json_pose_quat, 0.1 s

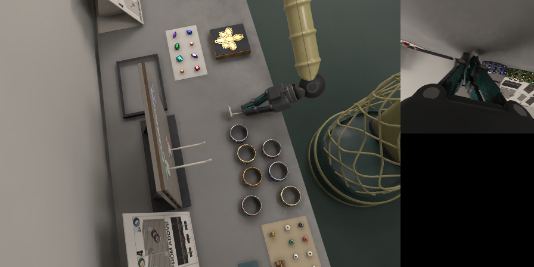R 690 -277 31, 88 -21 -43, 23 97 0, 4. Base. Camera 994 88 1063, -10 -32 -94, -91 41 -4
{"arm": {"position": [0.690, -0.277, 0.031], "rotation": [0.529, 0.099, 0.840, -0.063], "gripper": 0.004}, "base": [0.000, 0.000, 0.000]}

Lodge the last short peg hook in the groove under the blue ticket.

{"arm": {"position": [0.691, -0.277, 0.037], "rotation": [0.527, 0.100, 0.842, -0.062], "gripper": 0.000}}
